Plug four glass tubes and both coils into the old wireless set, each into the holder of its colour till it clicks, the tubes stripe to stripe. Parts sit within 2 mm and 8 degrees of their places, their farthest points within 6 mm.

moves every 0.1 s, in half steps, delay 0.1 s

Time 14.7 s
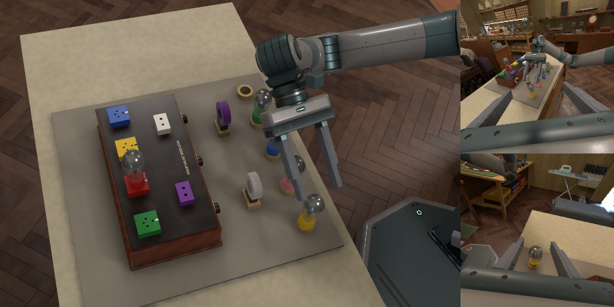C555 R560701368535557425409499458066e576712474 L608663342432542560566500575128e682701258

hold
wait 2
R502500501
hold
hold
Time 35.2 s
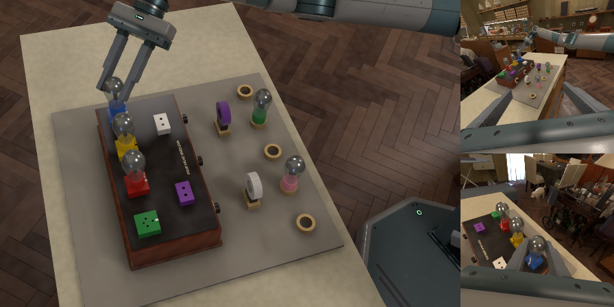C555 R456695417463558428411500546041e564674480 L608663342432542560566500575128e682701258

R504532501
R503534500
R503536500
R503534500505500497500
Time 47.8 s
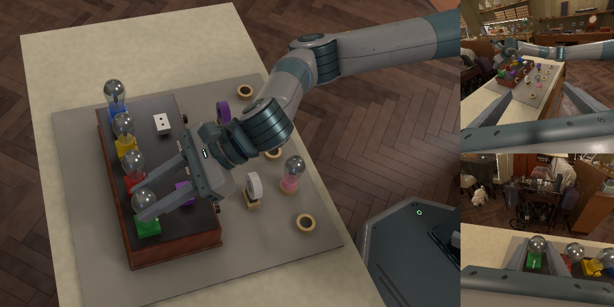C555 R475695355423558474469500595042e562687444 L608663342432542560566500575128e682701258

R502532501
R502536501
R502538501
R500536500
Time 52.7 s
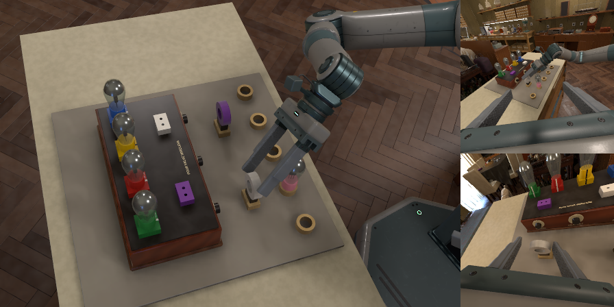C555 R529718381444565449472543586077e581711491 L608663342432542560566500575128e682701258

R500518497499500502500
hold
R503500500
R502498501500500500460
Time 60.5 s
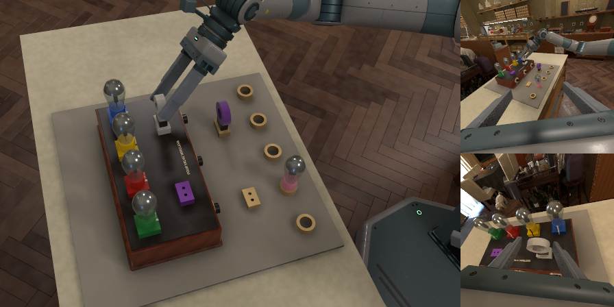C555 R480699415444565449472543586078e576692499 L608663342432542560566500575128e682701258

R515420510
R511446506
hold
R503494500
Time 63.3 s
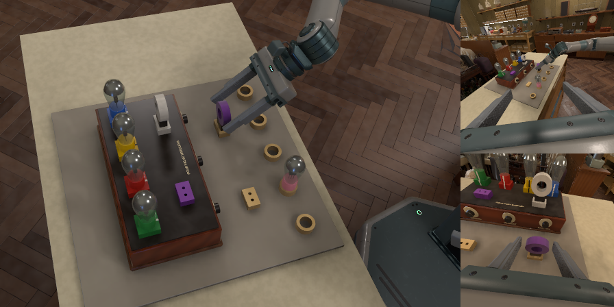C555 R512721429428565476468500595078e593690523 L608663342432542560566500575128e682701258

R503498500500500500460
R503496500500500500460
R503496500500500500460
R503496500499500502490
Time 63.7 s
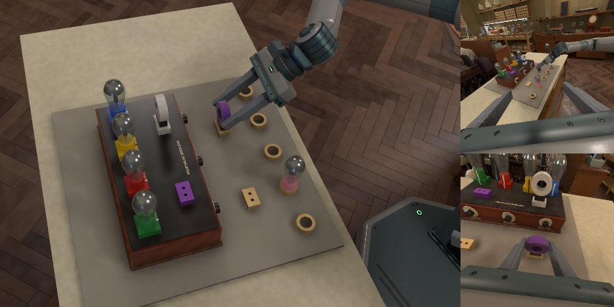C555 R512722429428565476468500595055e593690523 L608663342432542560566500575128e682701258

R503496500499500502490
R503496500500500500490
hold
hold
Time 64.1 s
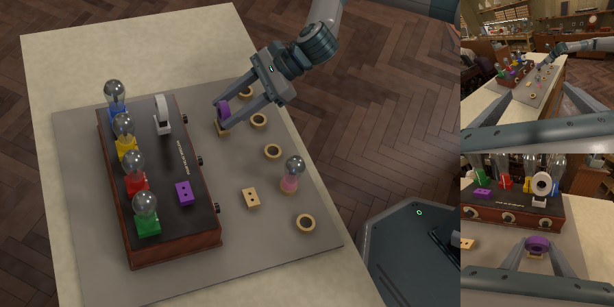C555 R512721429428565476468500595055e593690523 L608663342432542560566500575128e682701258

hold
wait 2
R503480500
R503458497
R497426485
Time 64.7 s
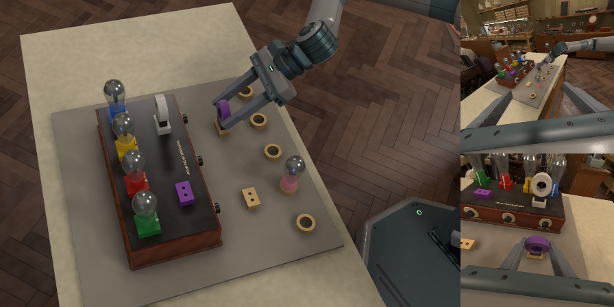C555 R512719429428565476468500595055e593689523 L608663342432542560566500575128e682701258

R494404469
R487388453
R484386441
R478396423
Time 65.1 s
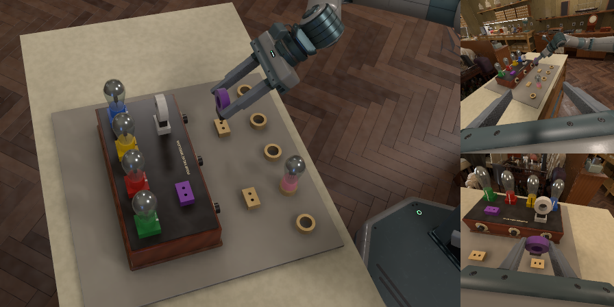C555 R510702422428565476468500595055e584689513 L608663342432542560566500575128e682701258

R473414406
R469438390
R465458379
R464474373
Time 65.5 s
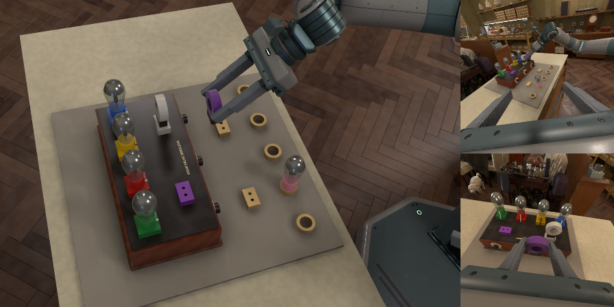C555 R504690404428565476468500595055e571690490 L608663342432542560566500575128e682701258

R464484373
R464494376
R465502384
R470512401
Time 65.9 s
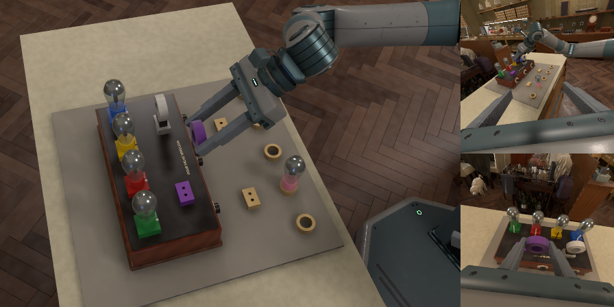C555 R497689383428565476469500595055e564690468 L608663342432542560566500575128e682701258

R476516421
R488512452
hold
hold
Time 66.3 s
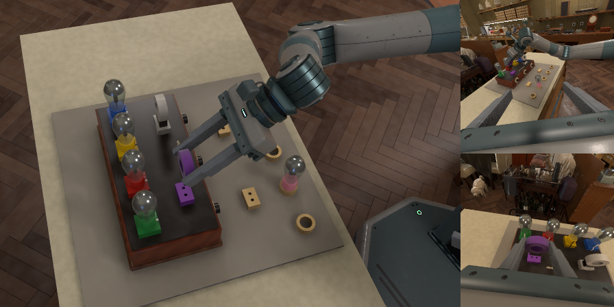C555 R493691372428565476469500595055e563691458 L608663342432542560566500575128e682701258

hold
hold
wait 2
R500498503
R500500503
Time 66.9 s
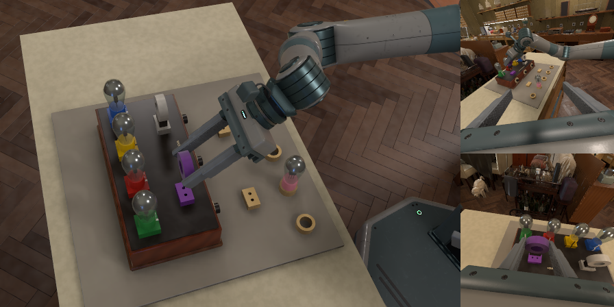C555 R493691372428565476468500595055e564691458 L608663342432542560566500575128e682701258

hold
hold
hold
R502520501
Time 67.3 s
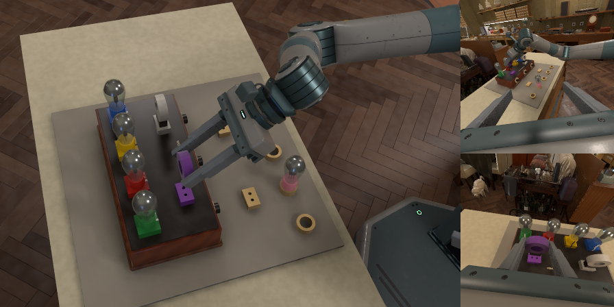C555 R493692372428565476468500595055e564691458 L608663342432542560566500575128e682701258

R500540503
R500544503
R500530503
R502518501
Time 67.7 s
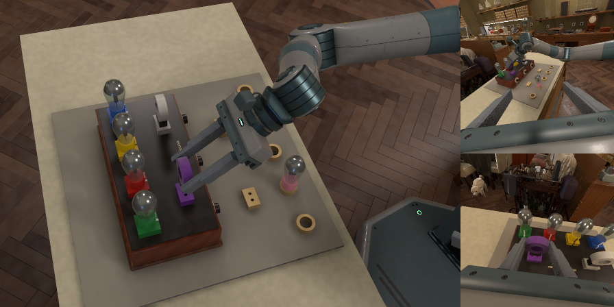C555 R493698373428565476468500595055e565694460 L608663342432542560566500575128e682701258

R504512501
R504510501
R502510501
R502508501
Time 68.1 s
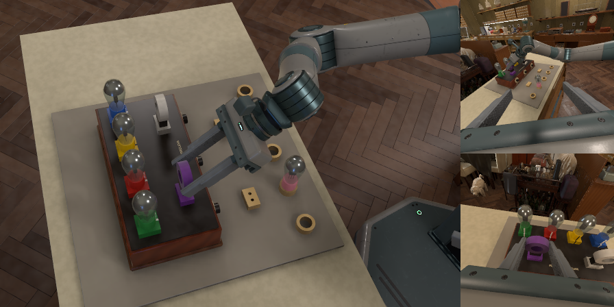C555 R493701373428565476468500595055e565696461 L608663342432542560566500575128e682701258

hold
hold
hold
R502510501
R502522501
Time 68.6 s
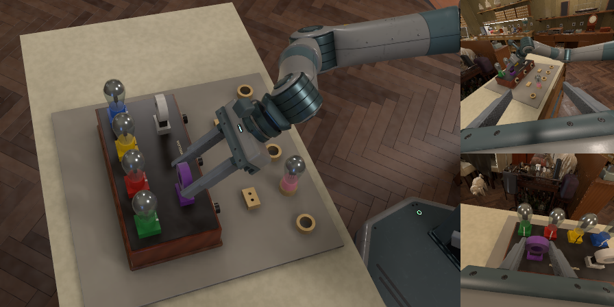C555 R493701373428565476468500595055e566696461 L608663342432542560566500575128e682701258

R502536501
R503542503
R502544501
R502540501
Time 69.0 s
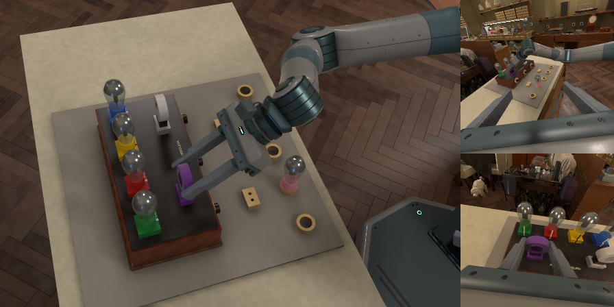C555 R493703373426562475468500595055e567698462 L609663342432542560566500575128e682701258

R502526501
R502508501
R503500503
R503494503
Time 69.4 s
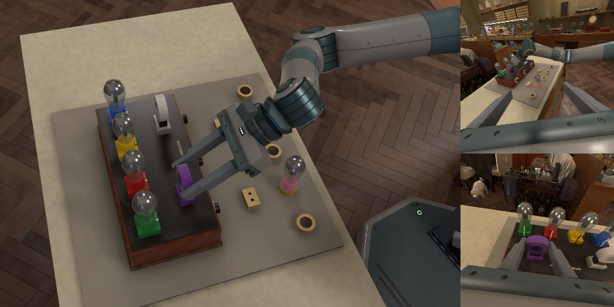C555 R493703373426563475468500595055e566698462 L608663342432542560566500575128e682702258

hold
hold
hold
hold
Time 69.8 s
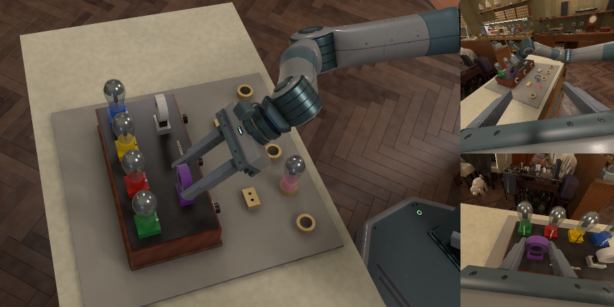C555 R493703373427564476468500595055e566697461 L608663342432542560566500575128e682701258

R502492501501500498523
hold
hold
hold
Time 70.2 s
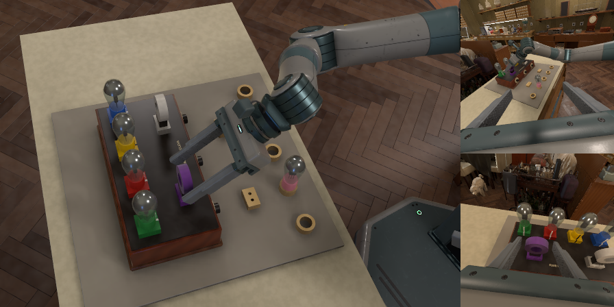C555 R493702373428565476469500595078e566696461 L608663342432542560566500575128e682701258

R503498500
R506484502
R510464503
R515434504
R522412508
